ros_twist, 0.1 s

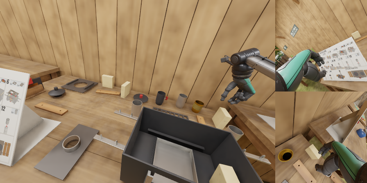R 559 -625 183, 4 18 -98, -28 -94 -18, 36, tips 15 21 125, 24 72 125, 6 72 125, -10 40 66, -21 39 60. L 479 434 322, 48 -1 -88, -88 0 -48, 20, tips 15 -30 124, 24 -64 125, 6 -65 125, -10 -41 66, -21 -39 60. Base. Head -17 6. Camera 285 -27 416, 82 -30 -49, -27 -95 13

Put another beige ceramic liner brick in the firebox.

right_twist: {linear: {x: 0.000, y: -0.119, z: -0.084}, angular: {x: -0.04, y: 0.03, z: -0.81}}
right_gripper: {position: 0.036}
right_thumb: {thumb_x: 0.000, thumb_y: 0.000, thumb_z: 0.000}
right_index: {index_x: 0.000, index_y: 0.000, index_z: 0.000}
right_middle: {middle_x: 0.000, middle_y: 0.000, middle_z: 0.000}
right_ring: {ring_x: 0.000, ring_y: 0.000, ring_z: 0.000}
right_little: {little_x: 0.000, little_y: 0.000, little_z: 0.000}
left_twist: {linear: {x: 0.000, y: 0.000, z: 0.000}, angular: {x: 0.00, y: 0.00, z: 0.00}}
left_gripper: {position: 0.020}
left_thumb: {thumb_x: 0.000, thumb_y: 0.000, thumb_z: 0.000}
left_index: {index_x: 0.000, index_y: 0.000, index_z: 0.000}
left_middle: {middle_x: 0.000, middle_y: 0.000, middle_z: 0.000}
left_ring: {ring_x: 0.000, ring_y: 0.000, ring_z: 0.000}
left_little: {little_x: 0.000, little_y: 0.000, little_z: 0.000}
cmd_vel: {linear: {x: 0.000, y: 0.000}, angular: {z: 0.00}}
head: {pan: 0.00, tilt: 0.00}
